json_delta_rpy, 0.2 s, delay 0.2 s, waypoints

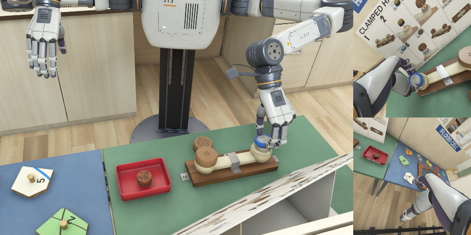R 486 -332 224, 0 0 -100, 100 0 0, 96, tips 15 -12 123, 21 106 124, 4 106 125, -13 107 122, -28 104 102. L 619 235 102, 0 0 -100, -92 -40 0, 33, tips 15 -22 124, 24 -70 125, 6 -70 125, -10 -42 56, -22 -41 51. Camera 1240 -24 701, -75 2 -66, -1 100 5

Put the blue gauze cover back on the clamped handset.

{"right": {"position": {"x": -0.5, "y": 0.5, "z": 0.3}, "rotation": {"roll": 0.0, "pitch": 0.0, "yaw": 0.1}}, "left": {"position": {"x": 3.6, "y": 1.2, "z": -1.4}, "rotation": {"roll": -1.8, "pitch": 2.7, "yaw": -0.5}, "grip": 0.20, "thumb": {"thumb_x": 3.0, "thumb_y": -14.0, "thumb_z": -3.0}, "index": {"index_x": -1.0, "index_y": 5.3, "index_z": -1.2}, "middle": {"middle_x": -0.1, "middle_y": 5.3, "middle_z": -1.3}, "ring": {"ring_x": -0.6, "ring_y": -0.5, "ring_z": -0.5}, "little": {"little_x": 0.7, "little_y": 0.9, "little_z": 0.6}}}
